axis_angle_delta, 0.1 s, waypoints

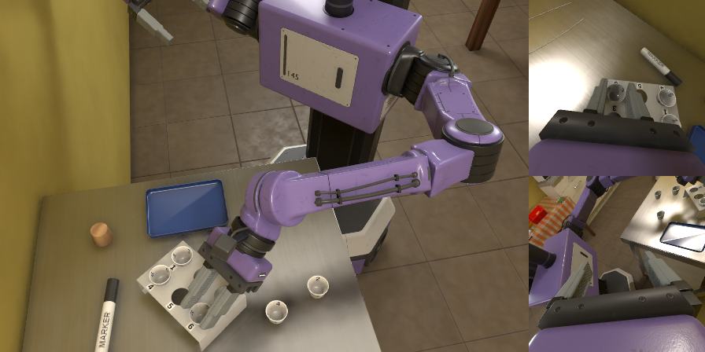R 361 -168 234, -7 85 -53, 97 -7 -23, 94. L 743 157 61, 76 -16 -63, -20 -98 0, 34. Camera 923 400 737, -52 -36 -78, -56 83 0

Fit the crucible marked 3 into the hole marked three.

right position: 0.0 0.0 0.0
left position: 0.0 0.0 0.9; rotation: 0.97 -0.24 -0.01 1.9; gripper: 2.8
